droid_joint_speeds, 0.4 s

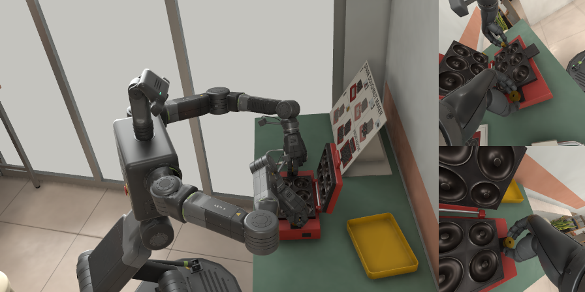R joints 98 56 -99 127 58 -107 127, 425 -286 89, 0 1 -100, 52 -85 -1, 25, tips 15 27 125, 23 67 126, 6 67 126, -10 40 66, -21 39 59. L joints 85 13 -76 66 105 -74 -55, 520 -47 90, 0 0 -100, 24 97 0, 26, tips 15 -26 124, 24 -67 126, 6 -68 126, -10 -40 66, -21 -39 59. Torso joints 236. Base. Camera -35 -1360 1372, 17 76 -62, 94 -31 -12

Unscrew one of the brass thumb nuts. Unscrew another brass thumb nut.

[0.18, -0.12, -0.21, -0.09, 0.21, -0.01, 0.34, 0.94, 0.002, 0.028, -0.009, -0.002, -0.015, -0.006, 0.000, -0.009, -0.007, 0.000, -0.001, -0.004, -0.001, 0.000, -0.003, 0.02, -0.11, 0.01, -0.21, 0.08, -0.20, -0.34, 0.94, 0.002, -0.022, -0.008, -0.002, 0.016, -0.004, 0.000, 0.010, -0.006, 0.000, 0.000, -0.005, 0.001, 0.000, -0.004, -0.001, 0.000, 0.000, 0.000]
